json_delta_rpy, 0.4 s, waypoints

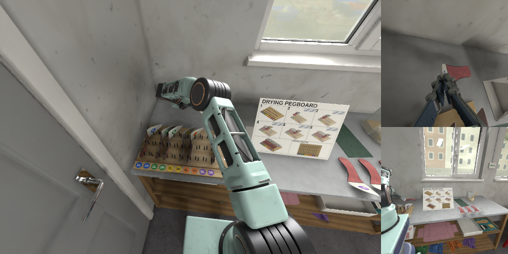R 725 180 126, 48 -54 -69, 2 -78 62, 3. Base. Head 6 49. Camera -2 143 763, 66 7 -75, 10 -99 0

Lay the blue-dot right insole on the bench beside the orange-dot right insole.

{"arm": {"position": {"x": -32.4, "y": -90.1, "z": 47.9}, "rotation": {"roll": 14.1, "pitch": 0.9, "yaw": -26.3}, "grip": 0.00}, "head": {"pan": -0.2, "tilt": -0.1}}
